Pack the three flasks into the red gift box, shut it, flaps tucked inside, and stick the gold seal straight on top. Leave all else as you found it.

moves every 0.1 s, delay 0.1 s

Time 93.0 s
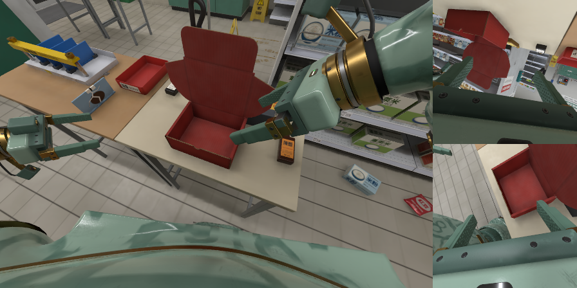C559 R514554293442577526555513583110e607550281 L418578306577538552441511580110e379579209

hold
R500498499 L500498499
R500493499e503489496 L500493499e499493499
R500486499e505479493 L500486499e497486499
R500480498501500500500e505474490 L500481499501500500500e496481499
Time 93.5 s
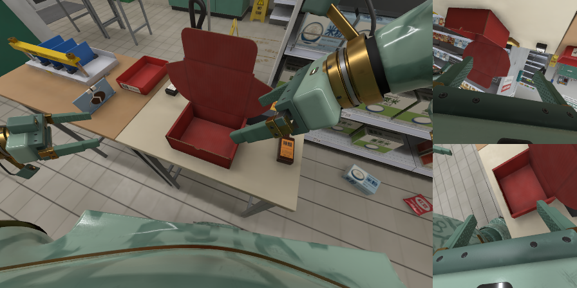C559 R514553294442577526555513583110e608548281 L419578307577538552441510580110e379578210

R500476498e504472491 L500477499e496479499
R500474500e503470492 L500474499e495478500
R500476500e502473492 L500476500e495479501
R500480499e502477492 L500479500e497480500
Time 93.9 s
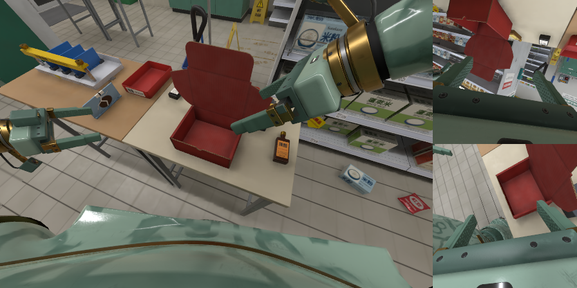C559 R515552297442577527555512583110e609544281 L419576311577537552441510580110e377578214

R500480500e502478492 L500479500e497479500
R501479500e501477492 L500479499e497479500
R501479500e501477493 L500479499e497479500
R500480500e501478493 L500480500e497480500
